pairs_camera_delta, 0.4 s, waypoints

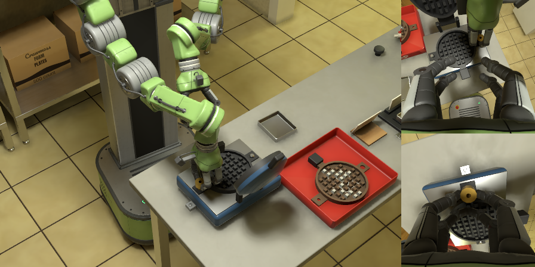R 16 132 1650, 0 68 73, -45 -66 61, 21, tips 19 -17 147, 18 20 147, -18 4 142, -18 -5 142. L 0 -35 1671, 19 97 16, -95 22 -21, 46, tips 18 31 147, 18 -31 147, -18 -31 147, -18 32 147. Base. Camera 1390, 0 -68 -73

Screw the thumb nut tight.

R: position x=-2 y=+11 z=-12 rotation rx=-0.1 ry=+37.5 rz=+40.1 grip=-15 thumb thumb_x=+0 thumb_y=+36 thumb_z=-22 index index_x=+0 index_y=-48 index_z=-32 middle middle_x=+0 middle_y=-33 middle_z=-25 ring ring_x=+0 ring_y=+33 ring_z=-25 | L: position x=+0 y=+0 z=+0 grip=-1 thumb thumb_x=+0 thumb_y=+1 thumb_z=+0 index index_x=+0 index_y=+0 index_z=+0 middle middle_x=+0 middle_y=+0 middle_z=+0 ring ring_x=+0 ring_y=+0 ring_z=+0 | base forward=+0 left=+0 turn_left=+0.0
